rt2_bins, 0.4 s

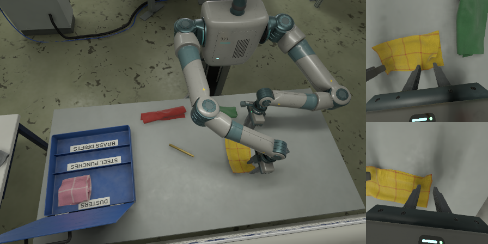R 672 49 926, 0 -12 -99, 100 0 0, 42. L 465 72 928, 19 -12 -97, -98 6 -20, 42. Base. Camera 939 -376 2045, -45 8 -89, 12 99 4

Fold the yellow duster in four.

0 120 86 143 149 127 123 156 132 131 140 130 140 130 156 128 128 128
